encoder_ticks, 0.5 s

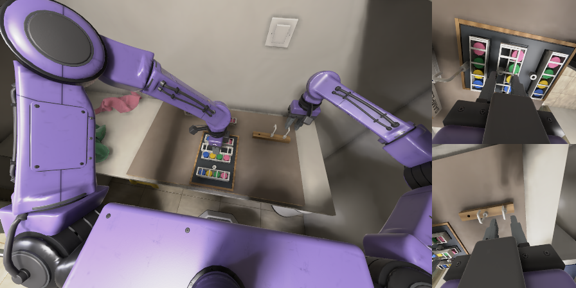R joints 88 50 91 89 -56 -109 75, 557 -260 128, 0 0 -100, -2 -100 0, 30. L joints 132 6 38 110 -36 -49 -14, 426 52 80, 1 0 -100, -100 2 -1, 35. Torso joints 779. Base. Head 9 59. Camera 117 10 629, 51 8 -86, 15 -99 0
3055,2616,3081,3062,1411,810,2905,30,3553,2117,2476,3299,1635,1488,1888,35,779,0,0,2048,2147,2719

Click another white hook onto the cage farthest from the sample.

2978,2607,3081,3046,1323,892,2861,30,3561,2067,2473,3323,1629,1506,1932,29,778,0,0,2048,2147,2719
